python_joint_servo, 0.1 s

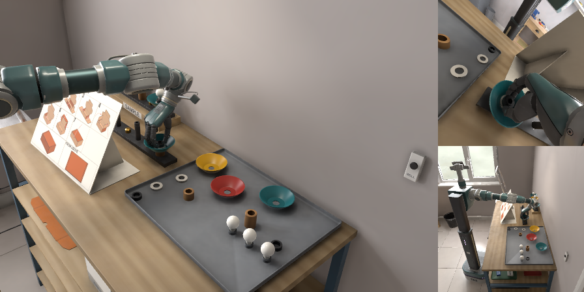R joints 22 90 -53 55 -51 97 30, 247 -614 73, 0 1 -100, -30 95 1, 25, tips 15 27 124, 24 66 125, 6 67 125, -10 40 66, -21 39 59. Torso joints 788. Base. Camera -910 -245 787, 76 -39 -52, -44 -90 3
arm.servo_j([0.384, 1.574, -0.924, 0.963, -0.897, 1.693, 0.528])
arm.gripper.move(0.025)
arm.move_thumb(0.015, 0.027, 0.124)
arm.move_index(0.024, 0.066, 0.125)
arm.move_middle(0.006, 0.067, 0.125)
arm.move_ring(-0.010, 0.040, 0.066)
arm.move_little(-0.021, 0.039, 0.059)
torso.move(0.788)
base.move(0.000, 0.000, 0.000)

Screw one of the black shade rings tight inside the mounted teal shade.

arm.servo_j([0.384, 1.575, -0.925, 0.967, -0.895, 1.691, 0.529])
arm.gripper.move(0.007)
arm.move_thumb(0.019, 0.063, 0.108)
arm.move_index(0.021, 0.051, 0.119)
arm.move_middle(0.005, 0.050, 0.117)
arm.move_ring(-0.010, 0.040, 0.063)
arm.move_little(-0.020, 0.039, 0.056)
